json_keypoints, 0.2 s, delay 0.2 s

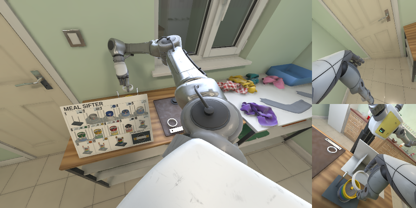R 595 -384 229, -1 0 -100, -81 59 1, 42, tips 12 11 134, 16 90 135, 7 49 68, -11 47 60. L 490 450 371, 0 0 -100, -100 0 0, 104, tips 9 10 133, 25 -112 135, 6 -113 135, -11 -113 131. Base. Head -51 45. Camera 106 -62 626, 44 -55 -71, -78 -62 0
{"right": {"points": [596.4, -383.1, 348.8, 619.8, -401.8, 228.6, 570.3, -365.4, 229.0], "thumb": [12.2, 11.4, 133.9], "index": [15.9, 89.7, 135.2], "middle": [6.6, 48.5, 67.7], "ring": [-10.7, 47.1, 60.1]}, "left": {"points": [490.4, 449.8, 491.3, 428.3, 449.6, 371.4, 552.0, 449.7, 371.2], "thumb": [8.8, 9.9, 133.1], "index": [24.9, -112.5, 134.8], "middle": [6.5, -112.6, 135.3], "ring": [-11.4, -113.3, 131.3]}, "base": [0.0, 0.0, 0.000], "head": [-0.898, 0.787]}

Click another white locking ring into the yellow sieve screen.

{"right": {"points": [597.9, -376.8, 280.2, 616.1, -390.7, 160.2, 579.2, -362.9, 160.3], "thumb": [12.2, 24.4, 132.9], "index": [16.8, 76.8, 134.3], "middle": [6.7, 48.3, 68.4], "ring": [-10.7, 47.2, 60.1]}, "left": {"points": [490.4, 448.9, 491.7, 428.4, 448.7, 371.8, 552.1, 448.8, 371.6]}, "base": [0.1, 0.1, 0.000], "head": [-0.895, 0.786]}
